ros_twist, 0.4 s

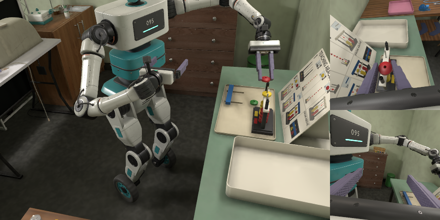R 345 -99 1110, -34 94 -7, 94 35 3, 128. L 657 172 1009, 45 -60 -66, -80 -60 1, 37. Base. Camera 1070 -919 1645, -56 59 -58, 75 65 -6

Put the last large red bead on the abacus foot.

right_twist: {linear: {x: 0.000, y: 0.000, z: 0.000}, angular: {x: 0.00, y: 0.00, z: 0.00}}
right_gripper: {position: 0.128}
left_twist: {linear: {x: 0.096, y: -0.144, z: -0.010}, angular: {x: 0.00, y: 0.00, z: -0.04}}
left_gripper: {position: 0.029}
cmd_vel: {linear: {x: 0.000, y: 0.000}, angular: {z: 0.000}}
